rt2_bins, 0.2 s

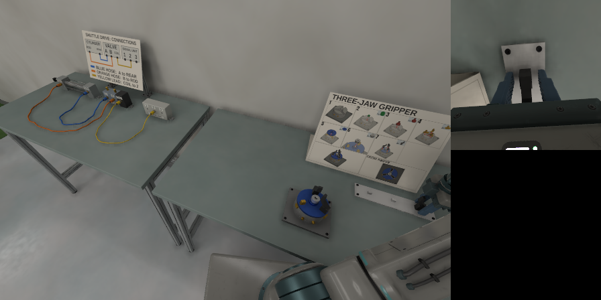R 407 -507 24, -1 0 -100, -96 29 1, 38. Base. Camera 3 158 674, 68 7 -73, 11 -99 0

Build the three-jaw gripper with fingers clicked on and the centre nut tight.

0 128 129 128 128 128 128 255 128 128 128
